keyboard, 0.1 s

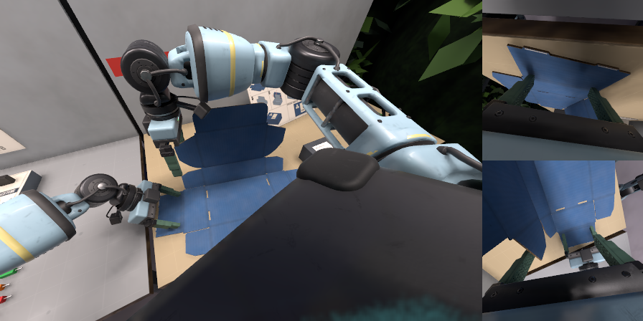R -164 305 296, -2 100 -4, 18 -3 -98, 110. L -211 489 233, 64 76 15, -22 0 97, 99. Base. Head -40 48. Camera 507, 0 74 67, 100 0 0

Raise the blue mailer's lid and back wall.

R> d6 s22 k2
